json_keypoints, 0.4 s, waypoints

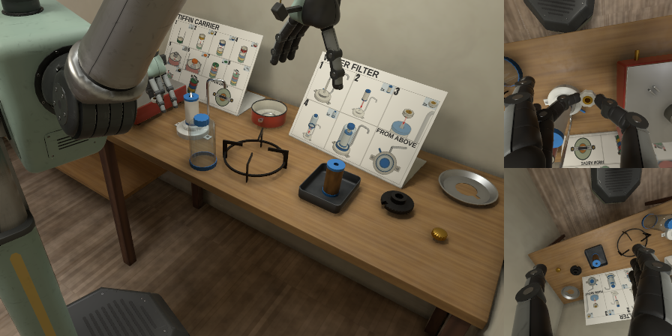R 456 -339 1231, 0 0 -100, 0 100 0, 126, tips 0 -75 145, 23 74 147, 0 74 147, -23 74 147. L 421 274 917, 1 0 -100, -6 100 0, 18, tips 0 19 144, 23 -84 143, 0 -18 146, -23 -82 143. Base. Camera -116 -848 1550, 52 60 -60, 77 -63 4
{"right": {"points": [456.3, -339.2, 1351.0, 456.1, -412.3, 1231.0, 456.1, -266.2, 1231.0], "thumb": [0.0, -75.3, 145.1], "index": [23.0, 73.6, 146.7], "middle": [0.0, 73.6, 146.7], "ring": [-23.0, 73.6, 146.7]}, "left": {"points": [419.9, 274.7, 1036.6, 420.1, 293.5, 916.6, 422.3, 255.2, 916.7], "thumb": [0.0, 18.5, 143.7], "index": [23.0, -84.1, 142.7], "middle": [0.0, -17.6, 146.0], "ring": [-23.0, -82.2, 143.1]}, "base": [0.0, 0.0, 0.000]}

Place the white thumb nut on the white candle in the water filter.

{"right": {"points": [456.7, -340.4, 1350.7, 456.6, -413.4, 1230.6, 456.6, -267.3, 1230.8]}, "left": {"points": [481.3, 237.9, 1087.6, 474.1, 245.5, 967.5, 489.9, 228.1, 967.7], "thumb": [0.0, -13.5, 126.6], "index": [23.0, -79.3, 144.3], "middle": [0.0, 30.7, 112.0], "ring": [-23.0, -78.2, 145.1]}, "base": [-0.1, 0.0, 0.001]}
